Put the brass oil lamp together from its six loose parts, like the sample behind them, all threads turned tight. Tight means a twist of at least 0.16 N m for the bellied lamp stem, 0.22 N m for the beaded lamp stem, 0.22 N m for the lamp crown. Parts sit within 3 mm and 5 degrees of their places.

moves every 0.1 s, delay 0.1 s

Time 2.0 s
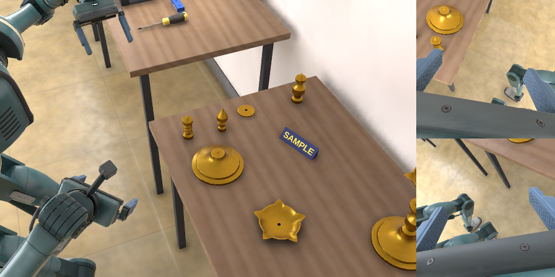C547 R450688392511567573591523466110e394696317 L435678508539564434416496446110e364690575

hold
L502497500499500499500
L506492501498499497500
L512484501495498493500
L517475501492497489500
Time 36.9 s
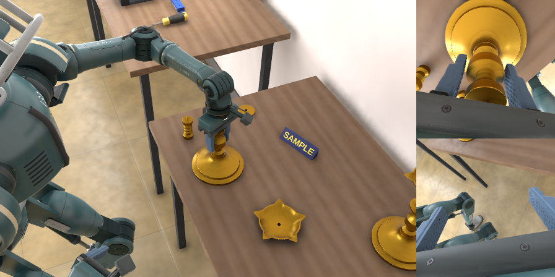C547 R467688347526567570582523448110e397696285 L509733468499600499442499419050e456685520

L500500500500441500500
L500500500500441500500
L500501500501441500500
L500500500501442499500
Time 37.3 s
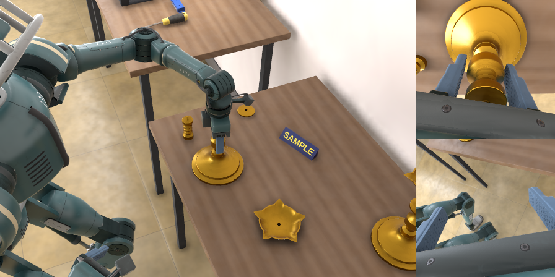C547 R467688347526567570582523448110e397696285 L509733468499600499527499404050e457686519

L500499500500442499500
L500500500500441500500
L500500500500441500500
L500500500500441499500
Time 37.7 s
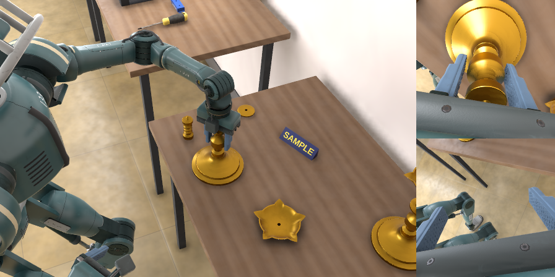C547 R467688347526567570582523448110e397696285 L509733468499600499592501460050e456688519

L500500500500448500460
L500500500500489500460
L500500500500532500460
L500500500500551500490
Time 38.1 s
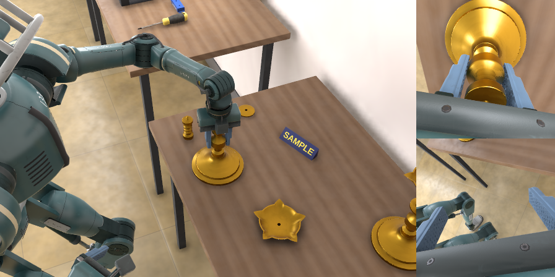C547 R467688347526567570582523448110e397696285 L509733468499600499598501518044e456690518

L500500500500554500490
L500500500500555501490
L500500500500554501500
L499500500500554501500
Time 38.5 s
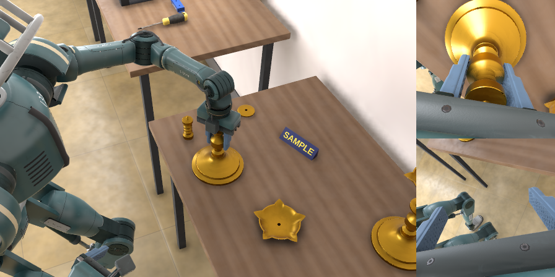C547 R467688347526567570582523448110e397696285 L510733468499600499582500442043e456688519

L499500500500555501500
L499500500500555501500
L499500500501554501500
L499500500501554501500
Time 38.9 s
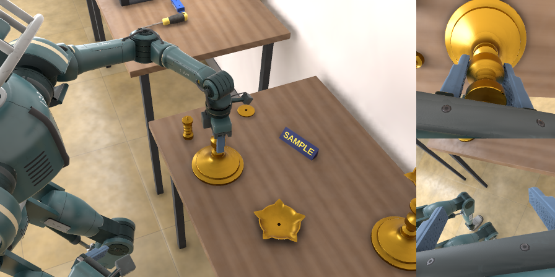C547 R467688347526567570582523448110e397696285 L510733468500600499513499401043e456687519

L499500500501555501500
L499500500501554501500
L499500501501555501500
L499500501501554501500
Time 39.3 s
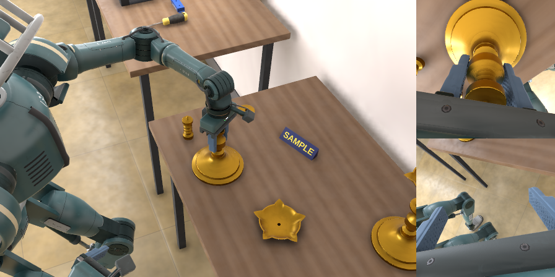C547 R467688347526567570582523448110e397696285 L510734468499600499436499423043e457685520

L499500501500554501500
L499501501500554501500
L499501501500555501500
L499502501500555501500
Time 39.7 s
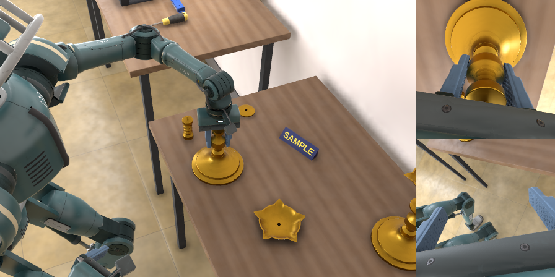C547 R467688347526567570582523448110e397696285 L510734468500600499400499495043e457684520

L500502501501554501500
L500502501501554501500
L500502501501551501500
L500502501501532501500
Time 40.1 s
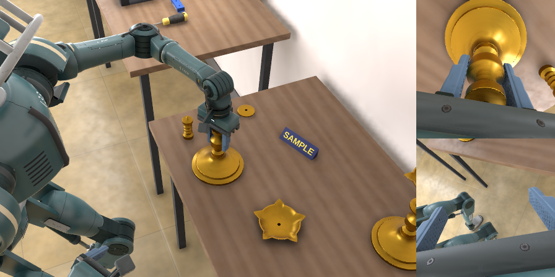C547 R467688347526567570582523448110e397696285 L509734468500600499429501570043e457683520

L500502500501513501500
hold
hold
L499502500500501500512
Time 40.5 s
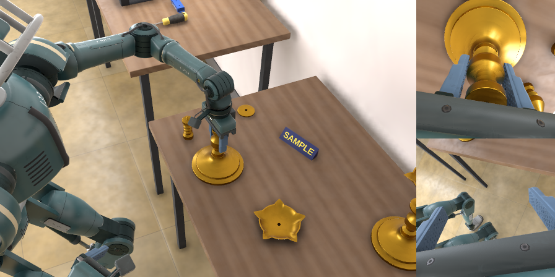C547 R467688347526567570582523448110e397696285 L510734468499600499451500587044e457682520

hold
hold
hold
L501498499
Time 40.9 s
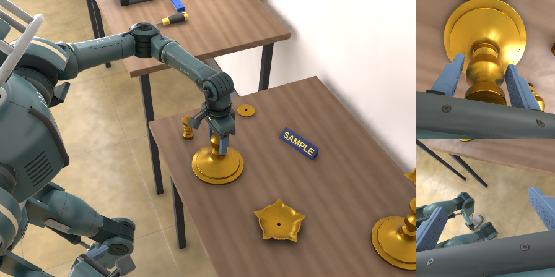C547 R467688347526567570582523448110e397696285 L509734468499600499451500587056e457682520

L501492500500495500500
L500485500500488500500
L500473500500479500500
L501462502500471500503
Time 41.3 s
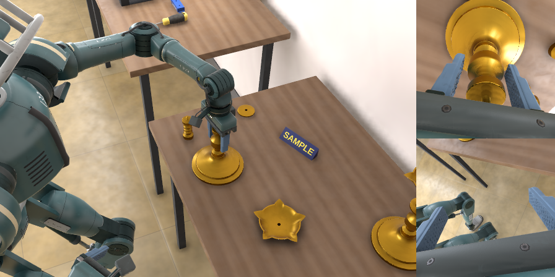C547 R467688347526567570582523448110e397696285 L509731468499600499444500583056e457681520

L502457510499465498500
L505459521498462495504e491481513
L508476537495462493500
L510495551493465492505
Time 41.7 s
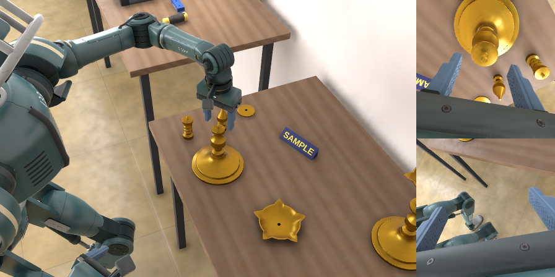C547 R467688347526567570582523448110e397696285 L510713472503600498411503545063e456674523

L512507558492466492500
L512511558491466491504
L512514555489467491500
L512516552487469491504
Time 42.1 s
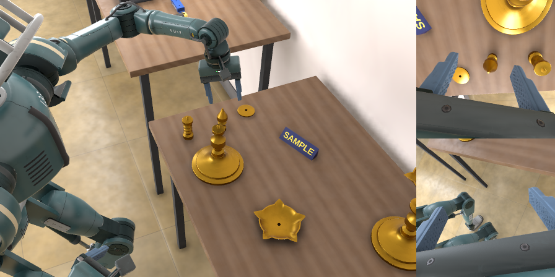C547 R467688347526567570582523448110e397696285 L515714496518598492402517492072e441675536

L514519545484472489500
L515522538483475486500
L515527532481476485500
L515531527479477486500
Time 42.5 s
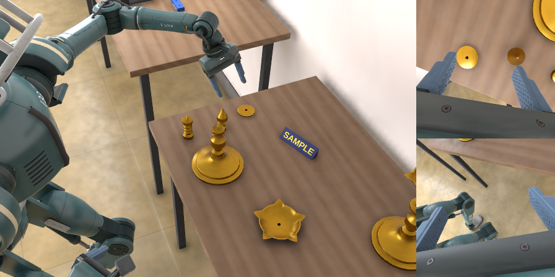C547 R467688347526567570582523448110e397696285 L521722517540590482419525446076e427678543

L516535519477479487500
L516537512476481487503
L514535505478483489500
L511530500482487492500
